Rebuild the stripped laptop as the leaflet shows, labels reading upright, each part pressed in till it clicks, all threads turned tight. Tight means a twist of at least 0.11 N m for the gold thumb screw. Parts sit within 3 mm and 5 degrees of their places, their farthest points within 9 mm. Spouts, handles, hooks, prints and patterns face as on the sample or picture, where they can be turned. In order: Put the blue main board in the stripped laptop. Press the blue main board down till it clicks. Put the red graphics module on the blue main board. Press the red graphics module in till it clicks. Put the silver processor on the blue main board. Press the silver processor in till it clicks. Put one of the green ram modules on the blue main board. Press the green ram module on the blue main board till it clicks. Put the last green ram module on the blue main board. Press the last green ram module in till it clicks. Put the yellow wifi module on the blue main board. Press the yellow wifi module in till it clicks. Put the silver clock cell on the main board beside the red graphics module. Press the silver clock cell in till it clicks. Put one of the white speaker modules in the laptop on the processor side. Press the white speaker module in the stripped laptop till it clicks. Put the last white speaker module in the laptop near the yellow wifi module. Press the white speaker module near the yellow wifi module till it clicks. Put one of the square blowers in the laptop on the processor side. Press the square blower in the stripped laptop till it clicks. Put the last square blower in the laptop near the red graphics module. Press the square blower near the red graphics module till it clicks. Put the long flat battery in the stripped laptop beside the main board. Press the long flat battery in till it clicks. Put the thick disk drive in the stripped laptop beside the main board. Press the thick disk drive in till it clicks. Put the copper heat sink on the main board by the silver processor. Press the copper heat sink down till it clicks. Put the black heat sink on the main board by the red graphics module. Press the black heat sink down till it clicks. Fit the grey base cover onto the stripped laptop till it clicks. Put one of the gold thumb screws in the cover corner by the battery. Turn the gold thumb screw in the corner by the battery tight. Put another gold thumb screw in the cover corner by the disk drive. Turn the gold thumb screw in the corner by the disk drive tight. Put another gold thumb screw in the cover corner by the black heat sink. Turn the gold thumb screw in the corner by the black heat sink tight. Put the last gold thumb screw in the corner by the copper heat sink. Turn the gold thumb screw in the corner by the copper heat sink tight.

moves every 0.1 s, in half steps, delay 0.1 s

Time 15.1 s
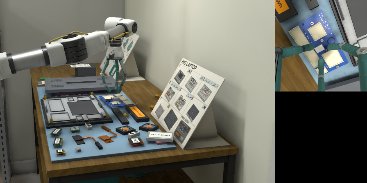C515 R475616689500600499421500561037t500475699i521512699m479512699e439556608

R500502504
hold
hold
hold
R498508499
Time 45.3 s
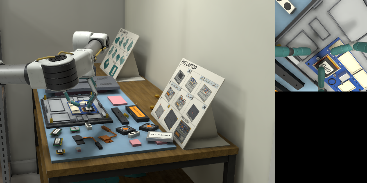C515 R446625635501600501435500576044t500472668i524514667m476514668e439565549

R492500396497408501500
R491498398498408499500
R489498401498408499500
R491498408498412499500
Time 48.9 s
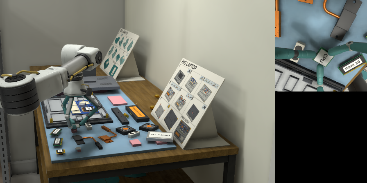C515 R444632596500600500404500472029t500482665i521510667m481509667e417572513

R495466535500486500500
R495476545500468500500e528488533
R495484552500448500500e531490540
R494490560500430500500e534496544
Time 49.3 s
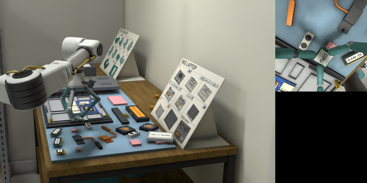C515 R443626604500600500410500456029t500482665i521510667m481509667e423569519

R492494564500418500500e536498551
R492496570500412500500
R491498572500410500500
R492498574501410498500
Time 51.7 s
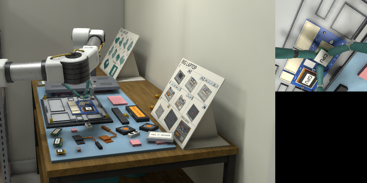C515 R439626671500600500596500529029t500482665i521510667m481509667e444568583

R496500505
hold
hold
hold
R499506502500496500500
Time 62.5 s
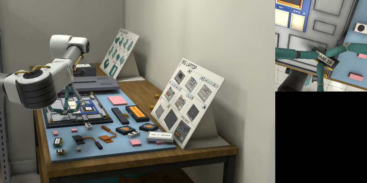C515 R430626624499599511507511401021t500486666i517508667m484507667e432571533

R507498619503474499500e548494607
R506498610503474499500
R504498594503478499500
R502498578501484498500
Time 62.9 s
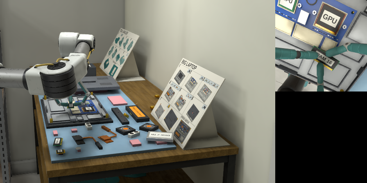C515 R431626643498599511521512403021t500486666i517508667m484507667e439570548

R503500559500490500500
R501502541
R499502523
hold
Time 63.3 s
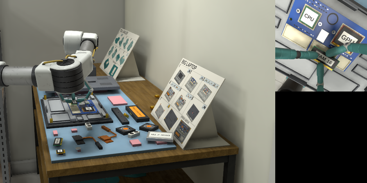C515 R432626655496599511529511405021t500486666i517508667m484507667e443570560

hold
R497498501
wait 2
R497506501503498499500
R498514499
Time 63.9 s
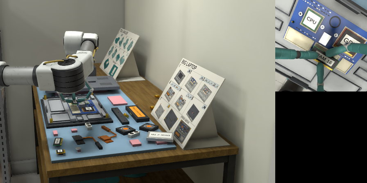C515 R432626656497599511529512405021t500486666i517508667m484507667e443570561

R497522497503496499500
R496522499
R498520499
R499514502
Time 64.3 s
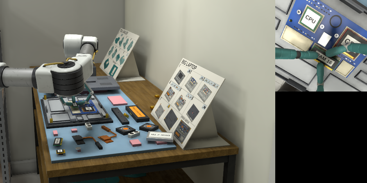C515 R432630656497599513531513406021t500486666i517508667m484507667e443572560

R497510501
R497506501
Rt500497500i498500499m503501499
Rt500493501i502503500m499503500
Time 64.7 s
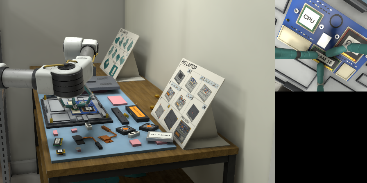C515 R432632656497599513531513406021t500486666i516508667m483507667e443573559

Rt500491501i504504500m496504500
Rt500493501i505504500m496504500
hold
hold
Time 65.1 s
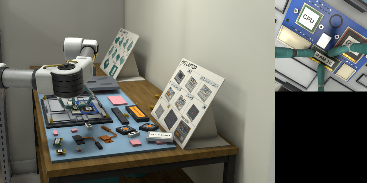C515 R432633656497599513531513406033t500477667i520511667m481511667e443573559

hold
R497490501t500502500i498499500m502499500
R497484501498500499500t500504500i496498500m504498500
R497484503486500497500t500504500
R495488502475500492500t500504501i496498501m504498501
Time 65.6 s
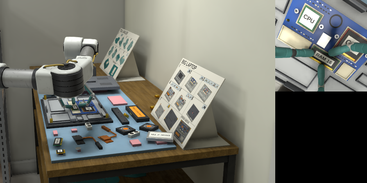C515 R432632656497599513531513406031t500478667i520511667m481511667e443573560

R495494502477500493500t500504501i496498501m504498501
R496496499t500505500i496498500m504497500
Rt500505500i496497500m504497500
R499500497t500505500i496497500m504497500
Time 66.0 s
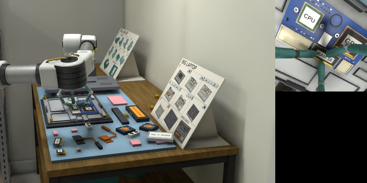C515 R432630655500600500531500405019t500485668i514508668m487508668e444569567

R498502499t500505500i496497500m504498500
R497504501t500504500i495498500m504498500
R497506501t500503498i497499498m503498498
R497508501t500507496i492495495m509495495
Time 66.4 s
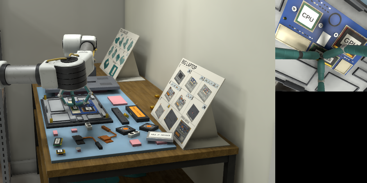C515 R432631655500600500531500405008t500490668i509505668m491505668e444569567

R497514501t500501500i499499500m501500500
R497520501m498501502
R497524501t500498502
R498532499t500497503
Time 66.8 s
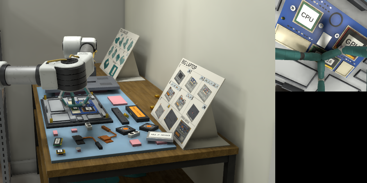C515 R432633655500600501531501405000t500494665i506504666m495504666e444571567

R498534499i501500503
R498530499t500496505m497501504
R499514497t500498502i499499501m500499501
R499500497t500503499i494496498m505496498
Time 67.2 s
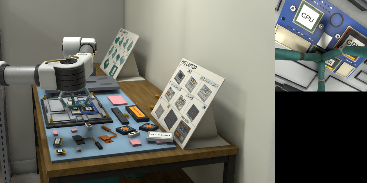C515 R432634655501600501531501405000t500494664i506504665m494504664e444571567

R498498499t500507497i490494495m510494495
Rt500508496i489494494m511494494
Rt500507497i490495495m510495495
R496498500t500505499i492496497m508496497
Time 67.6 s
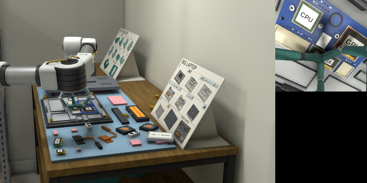C515 R432633655500600500531500405000t500495664i506503665m495502665e444571567

Rt500503499i494497498m506498498
Rt500502500i495498499m505498499
R497490501t500496500i501500499m500501499
R498478499500502500500t500486502i510506501m490507501
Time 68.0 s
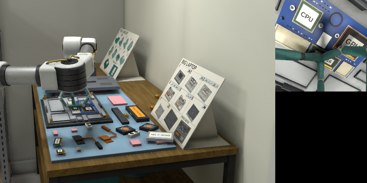C515 R432633655500600500531500405000t500495665i505503666m495502666e444571567

R498468493500512500500t500481502i516509501m484510501e498480488
R497462481500524500500t500484502i515509502m485509502
R498466463502546501500
R498474445503564499500
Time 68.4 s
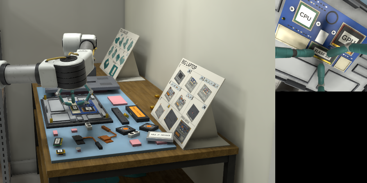C515 R432629653500600501525500403034t500476667i520511667m481511667e444568566

R498484428503580499500
R500490418503588499500
R499496414502592501500
R498498411503594499500
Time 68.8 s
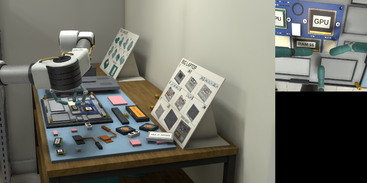C515 R432625641501600502480503402039t500474667i523513667m478513667e441566553

R496498412503594499500e459498407
R496498412501592498500e456496410
R498498413501592498500e452498410
R498498413501592498500e448502413
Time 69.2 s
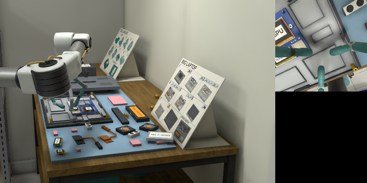C515 R432625625504600503429505430039t500474667i523513667m478513667e433566535

R498498413501594498500
R498498413499592497500
R498498413499592497500
R499498414499592497500
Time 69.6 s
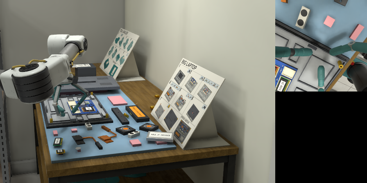C515 R432625609506600501402506481039t500474667i523513667m478513667e424566521

R499498414499594497500
R499498414497594497500
R499498414497592497500
R499498416497592497500
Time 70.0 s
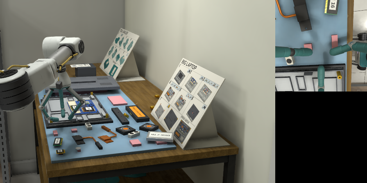C515 R432625592508600497408508539039t500474667i523513667m478513667e413568509

R498498418496592499500
R498498424496592499500
R501498432496590499500
R500496440496582499500
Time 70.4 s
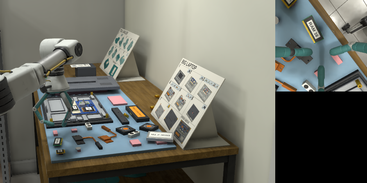C515 R432625577505599492444510583039t500474667i523513667m478513667e402570500

R500496451496566499500
R499496459498546499500
R500498468498526499500
R499498474
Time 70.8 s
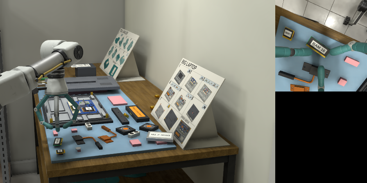C515 R432625566501599489485512598039t500474667i523513667m478513667e395571496

R497498486
hold
hold
hold
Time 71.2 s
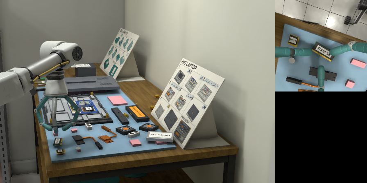C515 R432625563501599488490512599039t500474667i523513667m478513667e392571494

R498508499
R497520497
R498532495500502500500
R497536497
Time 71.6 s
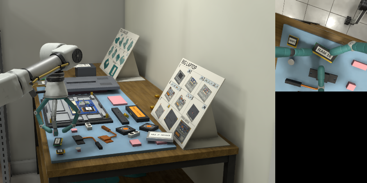C515 R432628562501599488490512599039t500474667i523513667m478513667e391572494

R498532499
R498526499
R497516501
R497508501t500503500i498499500m502499500
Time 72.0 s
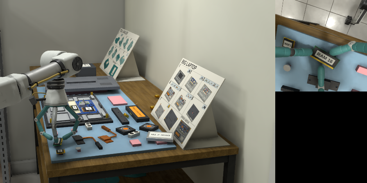C515 R432634562501599488491512599039t500474667i523513667m478513667e390573493

Rt500508500i493496500m507496500
Rt500501499i498499499m502499499
Rt500503498i496497498m504497498
Rt500504500i497498500m503498500
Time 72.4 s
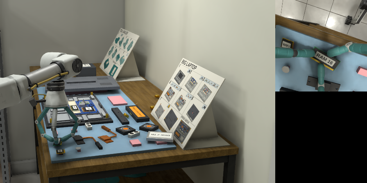C515 R432635562501599488491512599030t500478667i518511667m482510667e390573493

Rt500504501
Rt500503501i501501501m499501501
Rt500500499i498500499m502500499
Rt500502498i496499498m504498498
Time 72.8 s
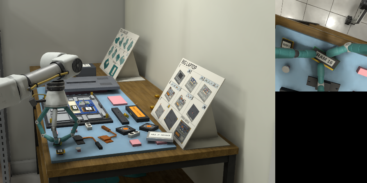C515 R432635562501599488491512599025t500483667i517509667m484509667e390573493

Rt500502498i495497498m505497498
Rt500502499
Rt500501500
R497494501
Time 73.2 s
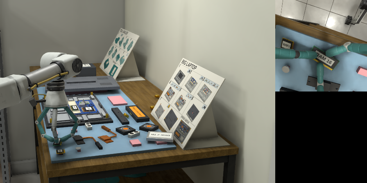C515 R432635562501599488491512599022t500485665i517508667m484507667e389573493

R497486501
R498474506
R500462511
R501458524500496500500
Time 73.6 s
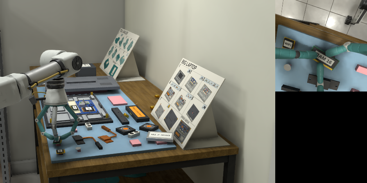C515 R432632562501599488490512599022t500485665i517507667m484507667e390573493

R505462541500488500500e541486521
R509472559500470500500
R512482573500450500500
R510490584500430500500
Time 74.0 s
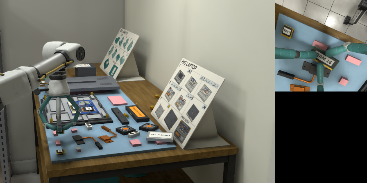C515 R434626570502599488479512597022t500485665i517507667m484507667e397570497

R508496594500418500500
R504498600500410500500
R498498604501408498500e565486560
R489498603501408498500
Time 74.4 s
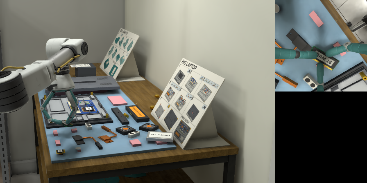C515 R436626587507599490434512574022t500485665i517507667m484507667e411568507

R486496602501408498500
R484498601500406500500
R484498601502406501500
R484498601502408501500
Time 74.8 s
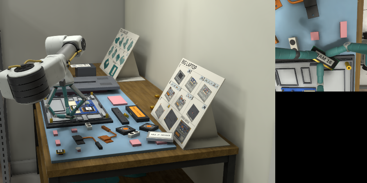C515 R435626606512599496404513524022t500485665i517507667m484507667e423566519

R484496601502408501500e543496566
R484498601500406500500
R484498601500406500500
R486498602502408501500
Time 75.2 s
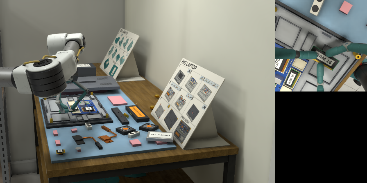C515 R432626627511599504409512460022t500485665i517507667m484507667e434565537

R486498602502408501500
R486498602503406499500e528506576
R486496602503406499500
R486496602503406499500
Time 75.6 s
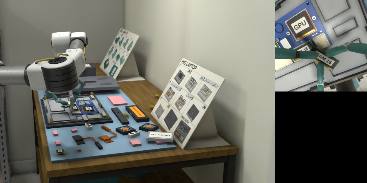C515 R430626643507599509440512421022t500485665i517507667m484507667e439566549

R486498600500408500500
R489500594501408498500
R490498586503412499500
R490498574503424499500
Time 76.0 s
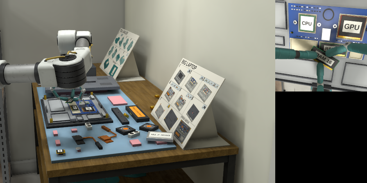C515 R428626661501599511494511401022t500485665i517507667m484507667e443567565

R491498561502442501500
R492500548500462500500
R493502534
R494502521501494498500
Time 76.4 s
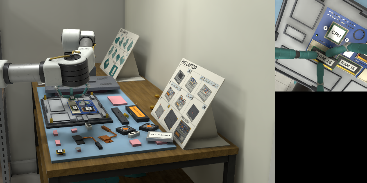C515 R427626672496599511527512405022t500485665i517507667m484507667e445569577

hold
hold
hold
R500508500500498500500
R500516500
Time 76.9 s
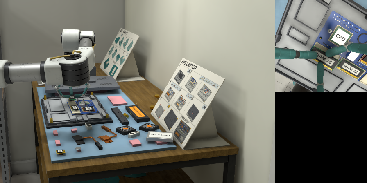C515 R427626674497599512529512405022t500485665i517507667m484507667e445569579

R499522497
R499522497
R499518497
R498516499e500506494
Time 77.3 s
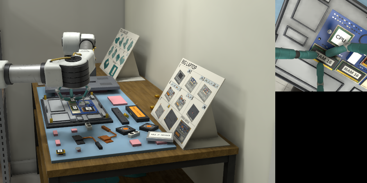C515 R427630673497599512530512405022t500485665i517507667m484507667e445571579

R497510501
hold
R497500501500498500500t500498501i497501499m503501499
Rt500495502i501503500m499503500
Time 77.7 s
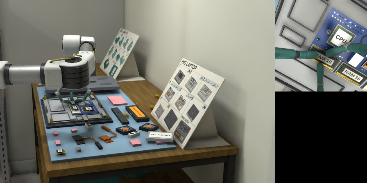C515 R427632673497599512530512405022t500485665i516507667m484507667e445571578

Rt500493502i503504501m497504501
R497500501t500494501i504503501m496504501
hold
hold
